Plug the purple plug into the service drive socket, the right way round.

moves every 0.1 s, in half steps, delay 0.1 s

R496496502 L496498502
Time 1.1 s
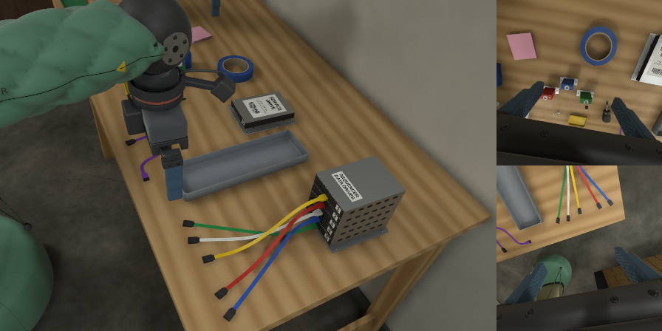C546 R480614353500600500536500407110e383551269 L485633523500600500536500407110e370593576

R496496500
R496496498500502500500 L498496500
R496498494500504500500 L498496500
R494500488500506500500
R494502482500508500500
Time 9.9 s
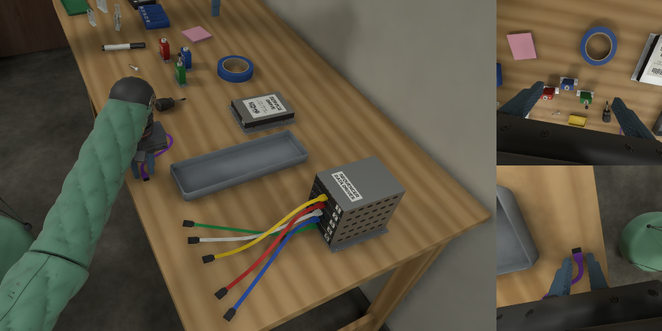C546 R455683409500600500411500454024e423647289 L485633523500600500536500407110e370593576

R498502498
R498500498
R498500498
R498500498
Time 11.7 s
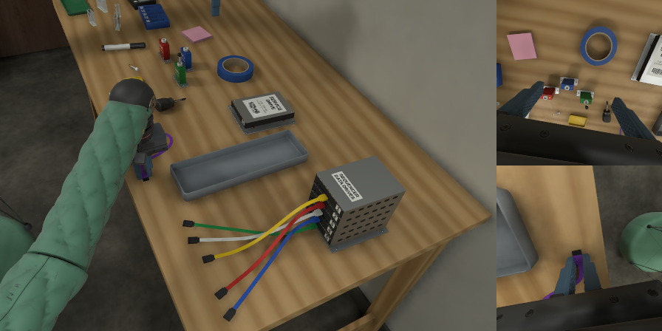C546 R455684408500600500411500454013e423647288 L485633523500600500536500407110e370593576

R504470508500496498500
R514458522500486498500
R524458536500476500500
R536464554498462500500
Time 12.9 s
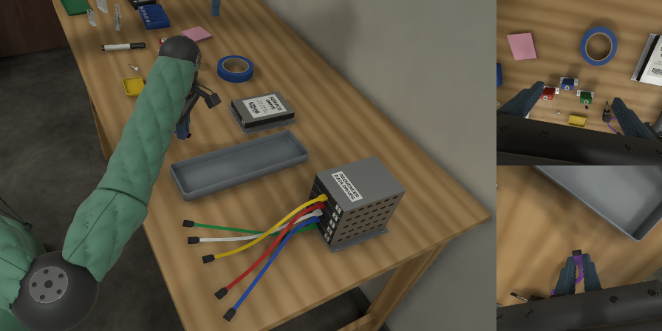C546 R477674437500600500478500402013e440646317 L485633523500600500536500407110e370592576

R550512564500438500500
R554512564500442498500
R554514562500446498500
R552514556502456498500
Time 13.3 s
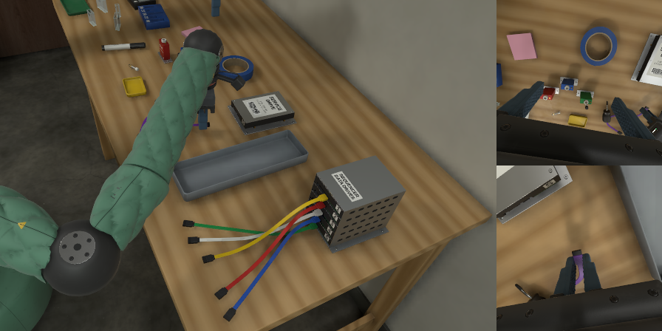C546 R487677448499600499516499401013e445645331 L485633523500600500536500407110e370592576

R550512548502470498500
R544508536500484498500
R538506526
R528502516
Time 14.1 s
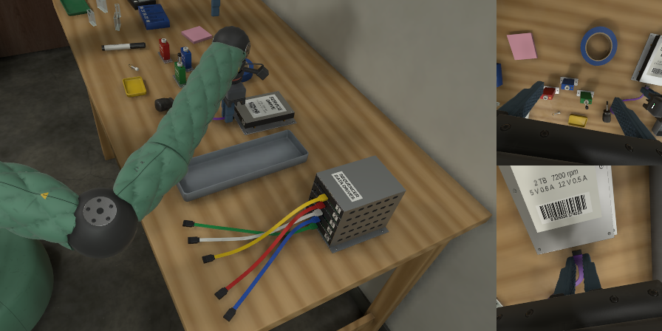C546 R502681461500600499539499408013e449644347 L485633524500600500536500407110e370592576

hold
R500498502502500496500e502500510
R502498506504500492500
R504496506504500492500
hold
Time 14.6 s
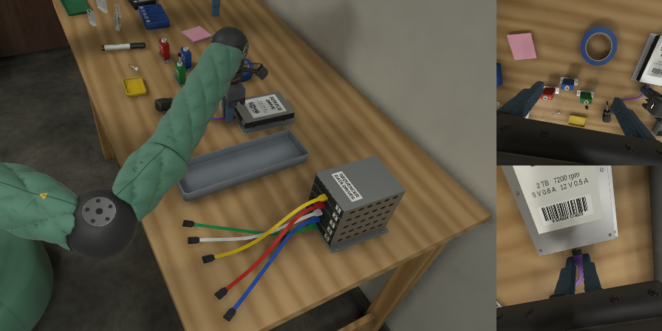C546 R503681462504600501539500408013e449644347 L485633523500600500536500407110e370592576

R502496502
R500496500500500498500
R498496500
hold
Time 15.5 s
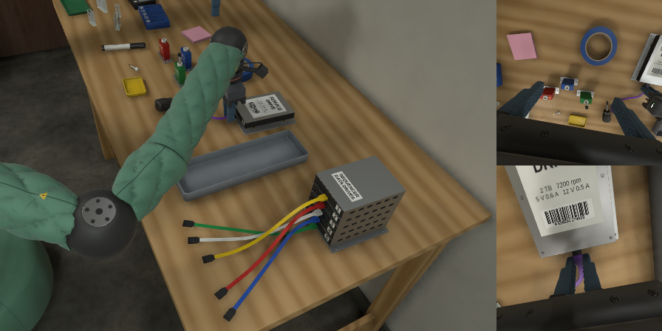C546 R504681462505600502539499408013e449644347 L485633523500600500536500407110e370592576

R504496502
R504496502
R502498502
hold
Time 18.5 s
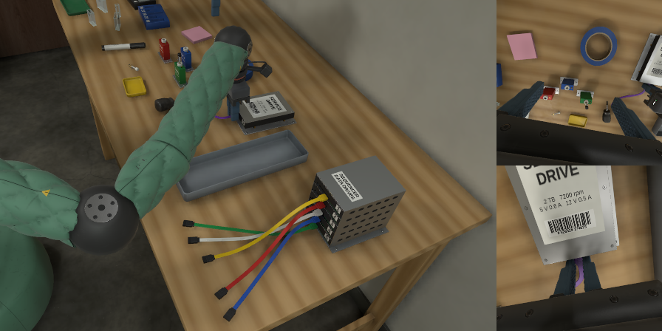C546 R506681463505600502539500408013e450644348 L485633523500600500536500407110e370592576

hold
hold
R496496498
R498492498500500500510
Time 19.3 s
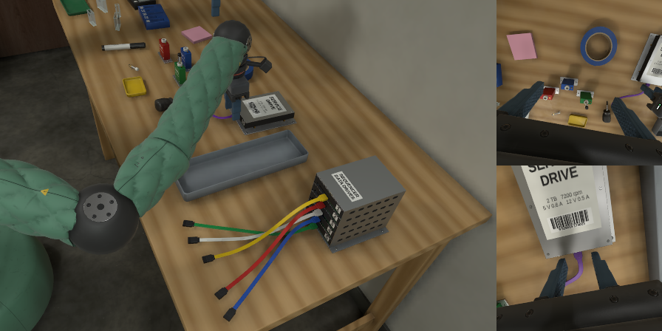C546 R506676463505600502539500408040e450642348 L485633523500600500536500407110e370592576

R482424494
R482422494
R482430494
R482444496e506472510
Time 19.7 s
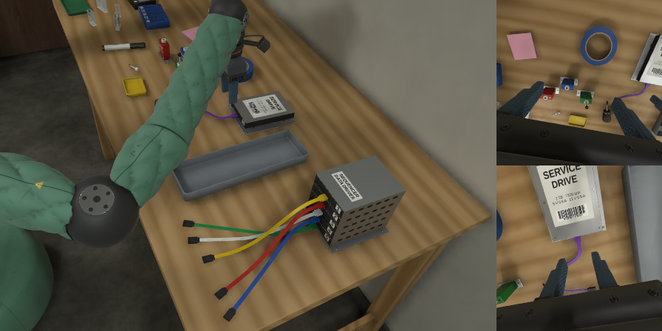C546 R503661461506600502539500408040e451636347 L485633523500600500536500407110e370592576

R484452496e506460504
R488468496e504462500
R494482496e504480508
hold
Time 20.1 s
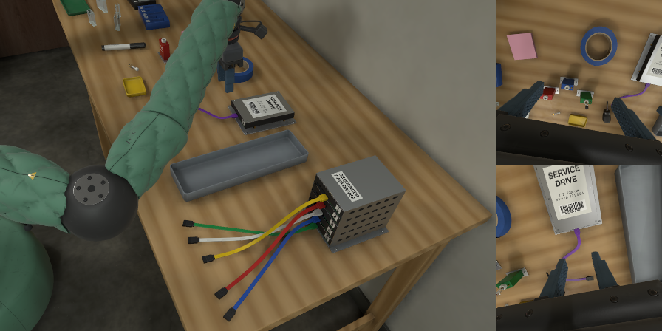C546 R500653461506600502539499408040e451628345 L485633523500600500536500407110e370593576

hold
hold
hold
hold
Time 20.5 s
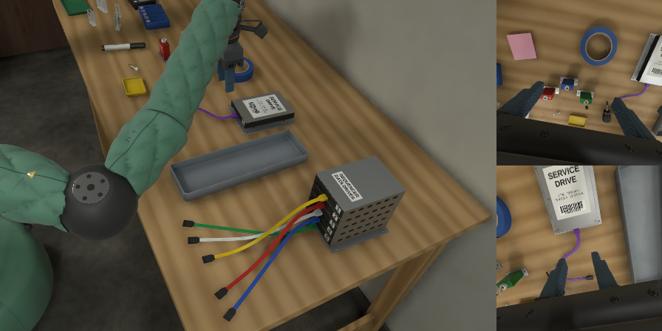C546 R500653460505600502539500408040e451627345 L485633523500600500536500407110e370593576

hold
hold
hold
hold
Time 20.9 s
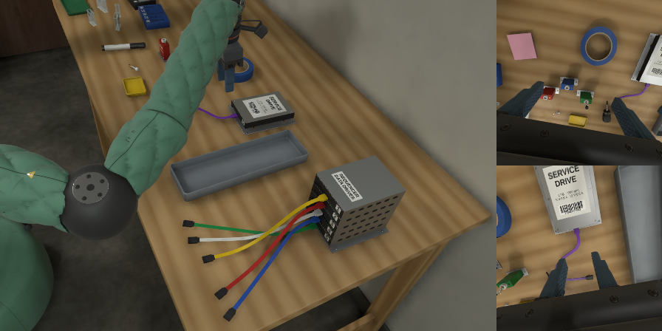C546 R500653460505600502539500408040e451627345 L485633523500600500536500407110e370593576

hold
hold
hold
hold
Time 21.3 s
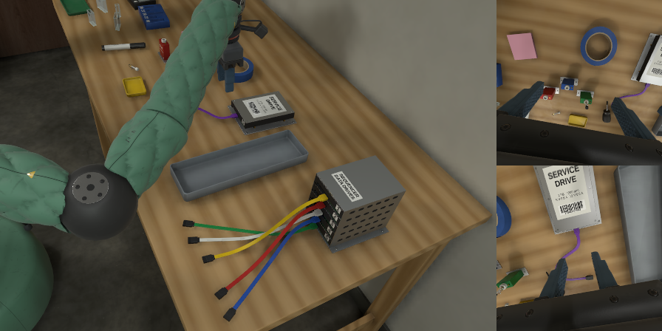C546 R500653460505600502539500408040e451627345 L485633523500600500536500407110e370593576

done
